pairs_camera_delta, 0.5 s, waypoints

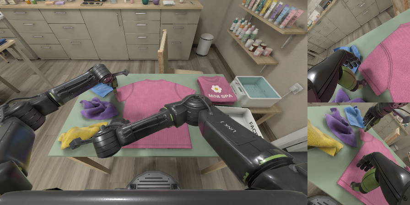R -153 148 535, 1 62 79, -13 -78 61, 47, tips 15 16 124, 21 78 125, 4 78 125, -12 79 122, -27 81 109. L -236 -87 728, 0 62 79, 24 76 -60, 48, tips 15 -16 124, 21 -79 126, 3 -78 125, -12 -79 122, -27 -81 109. Base. Head 0 52. Camera 579, 0 -61 -79

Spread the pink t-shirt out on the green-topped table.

R: position x=-7 y=+11 z=+13 rotation rx=+0.2 ry=-0.2 rz=+0.0 grip=+1 thumb thumb_x=+0 thumb_y=-1 thumb_z=+0 index index_x=+0 index_y=+1 index_z=+0 middle middle_x=+0 middle_y=+1 middle_z=+0 ring ring_x=+0 ring_y=+1 ring_z=+0 little little_x=+0 little_y=+0 little_z=+0 | L: position x=+0 y=+4 z=+7 rotation rx=+0.0 ry=-0.6 rz=-0.1 grip=+1 thumb thumb_x=+0 thumb_y=+0 thumb_z=+0 index index_x=+0 index_y=+0 index_z=+0 middle middle_x=+0 middle_y=+0 middle_z=+0 ring ring_x=+0 ring_y=+0 ring_z=+0 little little_x=+0 little_y=+0 little_z=+0 | base forward=+0 left=+0 turn_left=+0.0
